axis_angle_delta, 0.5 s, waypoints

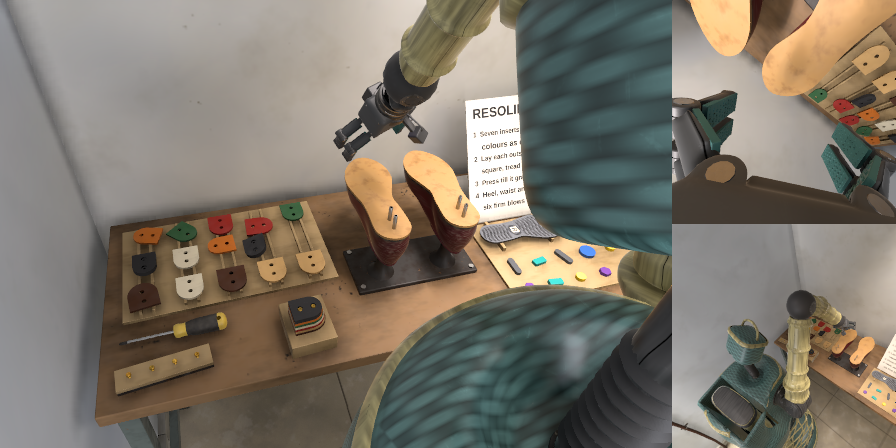R 735 -214 294, 58 -4 -81, -19 97 -18, 112. Base. Camera 2 204 822, 66 -32 -67, -41 -91 3

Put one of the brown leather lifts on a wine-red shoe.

position: -10.9 5.7 -0.7; rotation: 0.15 0.90 -0.42 34.2
base: 0.0 0.0 0.0
